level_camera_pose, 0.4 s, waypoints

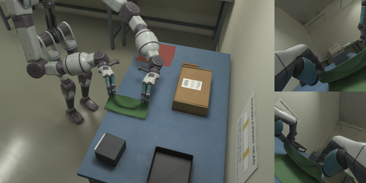R -151 1003 919, 18 68 -71, 15 -73 -66, 0, tips 23 58 149, 30 75 156, 5 70 155. L 41 1008 862, -16 69 -71, 14 72 68, 0, tips 23 -59 149, 30 -74 156, 6 -69 155. Base. Camera 1939, 0 74 68, 100 0 0
R462751480518568429515427434000t500500500i500500500m500500500 L510752465484569429514572568000t500500500i500500500m500500500 B500500500

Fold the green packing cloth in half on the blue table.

R464757485518569429516427433000t502508497i500493498m500499500 L511758470484569430514572568000t502493497i499507498m500501500
